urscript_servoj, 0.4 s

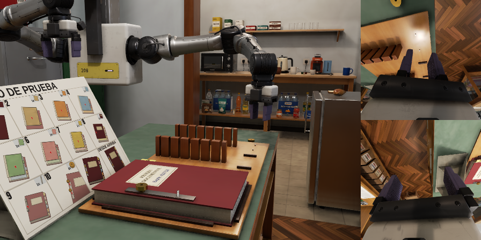R joints 103 -1 -81 73 -79 102 -104, 507 101 330, 0 0 -100, 0 100 0, 94. L joints 16 98 -36 77 103 -73 -44, 342 736 123, 0 0 -100, 43 90 0, 36. Torso joints 331. Base. Camera 1515 779 340, -95 -26 -20, -26 96 0
servoj([1.8024, -0.0117, -1.4140, 1.2828, -1.3871, 1.7819, -1.8092]) # right
rq_move(0) # right
servoj([0.2866, 1.7183, -0.6235, 1.3425, 1.7960, -1.2785, -0.7705]) # left
rq_move(158) # left
set_torso([0.331])
set_base([0.000, 0.000, 0.0000])

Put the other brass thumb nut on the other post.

servoj([1.8028, -0.0123, -1.4138, 1.2811, -1.3881, 1.7808, -1.8103]) # right
servoj([0.2860, 1.7143, -0.6161, 1.3389, 1.7897, -1.2862, -0.7697]) # left
set_base([-0.004, -0.052, 0.1190])
